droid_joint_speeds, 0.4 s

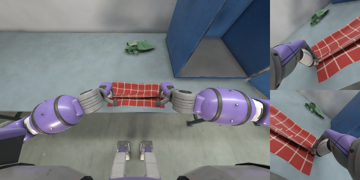R joints 64 59 -85 136 5 -77 87, 366 -156 832, 5 0 -100, 100 0 5, 0, tips 15 40 125, 22 50 126, 4 46 125, -12 47 121. L joints 38 50 -56 135 2 -81 68, 367 141 832, 4 0 -100, -100 0 -4, 0, tips 13 -37 125, 21 -49 125, 4 -50 126, -12 -47 122. Torso joints 455. Base. Head 0 62. Camera 140 0 1321, 47 0 -88, 0 -100 0

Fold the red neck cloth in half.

[-0.05, 0.00, -0.02, -0.01, -0.09, 0.01, 0.03, 1.00, 0.000, 0.000, 0.000, 0.000, 0.000, 0.000, 0.000, 0.000, 0.000, 0.000, 0.000, 0.000, -0.05, 0.01, -0.02, 0.00, -0.07, 0.03, 0.03, 1.00, 0.000, 0.000, 0.000, 0.000, 0.000, 0.000, 0.000, 0.000, 0.000, 0.000, 0.000, 0.000, 0.000, 0.000, 0.000, 0.000, 0.00, 0.00]
